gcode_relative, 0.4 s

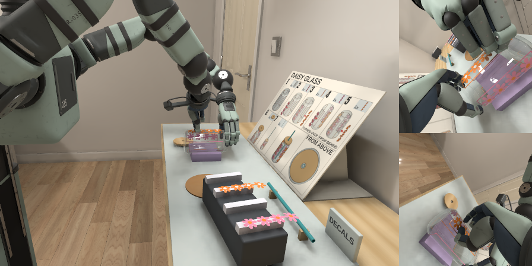R 465 87 96, 17 8 -98, 1 100 8, 6, tips 15 26 90, 15 51 92, 5 37 62, -8 34 55. L 557 89 63, 0 -4 -100, -4 100 -4, 58, tips 13 -4 105, 17 -78 106, 4 -72 105, -10 -72 103. Base. Camera 342 -687 356, 16 93 -32, 99 -16 3

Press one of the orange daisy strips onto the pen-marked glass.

T1 G91 G1 X2.4 Y0.4 Z-4.6 A0.3 B-0.8 C0.0 S4.0
T1 M100 (thumb) 0.3 -0.9 -1.8
T1 M100 (index) 0.4 -1.6 -1.2
T1 M100 (ring) 0.0 -0.1 -1.1
T2 G91 G1 X0.0 Y0.0 Z0.0 A0.0 B0.0 C0.0 S43.7
